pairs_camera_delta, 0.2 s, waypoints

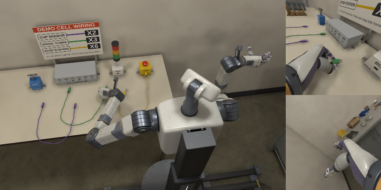R 645 -248 1593, 51 -60 61, 86 40 -32, 96, tips 15 -12 123, 21 106 124, 4 106 125, -13 107 122, -28 104 102. L -255 -39 1997, 4 -11 99, 100 6 -3, 3, tips 16 -35 123, 16 -62 124, 7 -45 63, -10 -41 57, -22 -41 51. Base. Camera 1647, 1 -58 -81

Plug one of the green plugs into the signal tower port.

R: position x=+1 y=+0 z=+0 rotation rx=+0.0 ry=+0.0 rz=+0.0 | L: position x=+38 y=-33 z=+21 rotation rx=-0.4 ry=-3.4 rz=-5.0 grip=-3 thumb thumb_x=+1 thumb_y=-12 thumb_z=-4 index index_x=+1 index_y=+13 index_z=-3 middle middle_x=+0 middle_y=+0 middle_z=+0 ring ring_x=-1 ring_y=-1 ring_z=-1 little little_x=+0 little_y=-1 little_z=-1 | base forward=+1 left=+0 turn_left=+0.0
